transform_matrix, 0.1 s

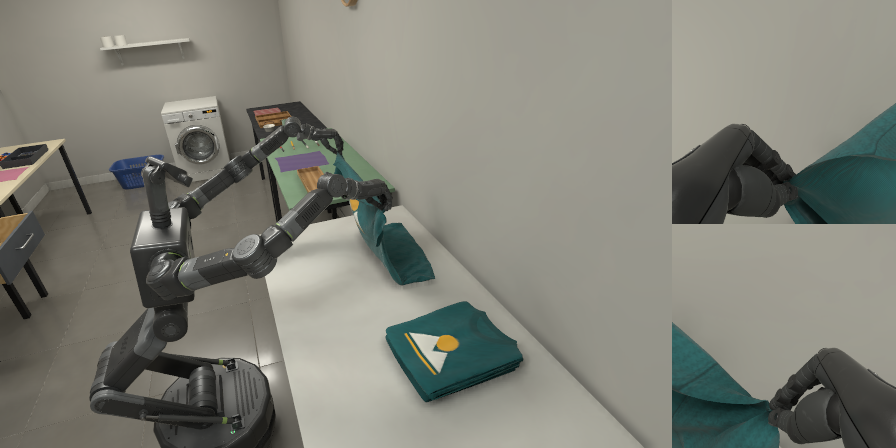R 755 -242 1206, 46 7 -89, 88 12 47, 0, tips 16 38 125, 21 50 126, 8 49 126, -11 42 119, -28 49 109. L 756 242 1232, 46 -10 -88, -86 19 -47, 0, tips 15 -41 125, 22 -51 126, 4 -49 126, -12 -47 122, -28 -49 109. Base. Camera 305 -1329 1817, 22 84 -50, 95 -29 -7
right matrix: -0.141 0.876 0.460 0.755 0.990 0.123 0.069 -0.242 0.004 0.465 -0.885 1.206; gripper: 0.000; thumb: 0.016 0.038 0.125; index: 0.021 0.050 0.126; middle: 0.008 0.049 0.126; ring: -0.011 0.042 0.119; little: -0.028 0.049 0.109
left matrix: -0.210 -0.865 0.457 0.756 -0.978 0.186 -0.098 0.242 0.000 -0.467 -0.884 1.232; gripper: 0.000; thumb: 0.015 -0.041 0.125; index: 0.022 -0.051 0.126; middle: 0.004 -0.049 0.126; ring: -0.012 -0.047 0.122; little: -0.028 -0.049 0.109
base: 0.000 0.000 0.000

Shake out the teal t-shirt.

right matrix: -0.150 0.884 0.442 0.736 0.989 0.133 0.069 -0.243 0.003 0.447 -0.894 1.188; thumb: 0.020 0.079 0.102; index: 0.018 0.027 0.114; middle: 0.005 0.037 0.119
left matrix: -0.209 -0.871 0.444 0.736 -0.978 0.185 -0.098 0.242 0.003 -0.455 -0.890 1.213; thumb: 0.020 -0.080 0.102; index: 0.018 -0.027 0.114; middle: 0.005 -0.037 0.119; little: -0.027 -0.050 0.109
